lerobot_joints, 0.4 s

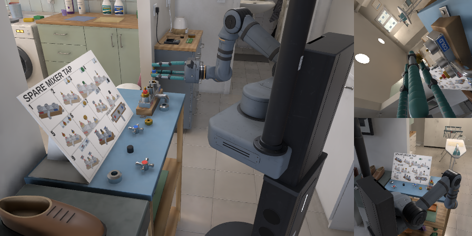R joints 98 -91 57 119 102 104 -119, 584 -9 131, 79 62 -1, 0 -1 -100, 37. Torso joints 736. Base. Camera -286 796 563, 58 -64 -50, -73 -68 2
{"j1.pos": 97.5, "j2.pos": -90.9, "j3.pos": 56.5, "j4.pos": 118.5, "j5.pos": 102.5, "j6.pos": 104.0, "j7.pos": -119.4, "grip.pos": 29, "t1.pos": 735.7, "forward.pos": 0.0, "left.pos": 0.0, "turn_left.pos": 0.0}

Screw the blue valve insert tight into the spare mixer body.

{"j1.pos": 97.7, "j2.pos": -91.0, "j3.pos": 57.5, "j4.pos": 117.9, "j5.pos": 102.0, "j6.pos": 105.0, "j7.pos": -119.8, "grip.pos": 27, "t1.pos": 735.7, "forward.pos": 0.0, "left.pos": 0.0, "turn_left.pos": 0.0}
